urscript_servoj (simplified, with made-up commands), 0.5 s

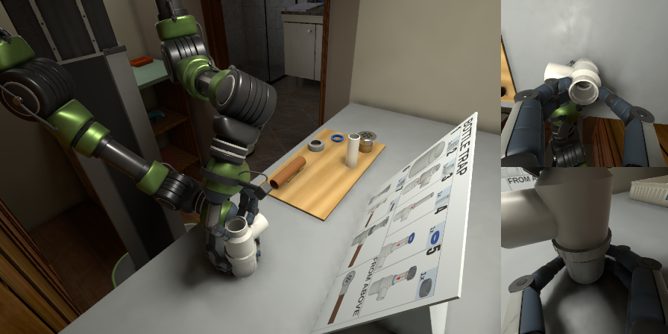R joints -51 17 28 -154 -35 -97, 526 107 25, 95 -9 -30, -10 -100 0, 49, tips 0 -33 145, 12 33 146, -12 33 146. L joints -7 8 91 36 -82 114, 532 105 133, 0 1 -100, 30 -96 -1, 35, tips 0 27 145, 12 -26 147, -12 -25 147. Torso joints 768. Base. Camera 890 -50 544, -70 40 -59, 55 83 -10
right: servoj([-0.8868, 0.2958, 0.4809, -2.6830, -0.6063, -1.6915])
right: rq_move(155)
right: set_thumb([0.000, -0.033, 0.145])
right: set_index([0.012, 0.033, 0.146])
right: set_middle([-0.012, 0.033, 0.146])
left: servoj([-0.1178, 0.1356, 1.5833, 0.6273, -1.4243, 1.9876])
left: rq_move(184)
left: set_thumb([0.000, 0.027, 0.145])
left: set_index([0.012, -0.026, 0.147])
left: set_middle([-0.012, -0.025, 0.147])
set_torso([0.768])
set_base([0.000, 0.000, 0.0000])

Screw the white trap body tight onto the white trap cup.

right: servoj([-0.8877, 0.2938, 0.4811, -2.6848, -0.6051, -1.6892])
right: rq_move(185)
right: set_thumb([0.000, -0.002, 0.134])
right: set_index([0.012, 0.006, 0.137])
right: set_middle([-0.012, 0.005, 0.137])
left: servoj([-0.1018, 0.2113, 1.4873, 0.7047, -1.6661, 1.6515])
left: rq_move(188)
left: set_index([0.012, -0.026, 0.146])
left: set_middle([-0.012, -0.026, 0.146])
